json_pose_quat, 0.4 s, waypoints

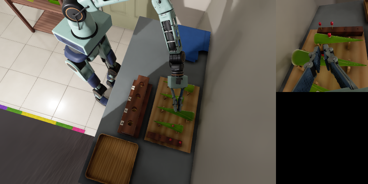R 696 -103 125, 48 -69 -54, -82 -57 0, 10. Base. Camera 578 -415 950, -14 32 -94, 87 49 4
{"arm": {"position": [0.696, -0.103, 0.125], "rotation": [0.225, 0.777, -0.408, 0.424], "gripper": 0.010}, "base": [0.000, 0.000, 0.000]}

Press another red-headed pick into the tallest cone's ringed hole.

{"arm": {"position": [0.696, -0.103, 0.101], "rotation": [0.224, 0.776, -0.408, 0.425], "gripper": 0.000}}
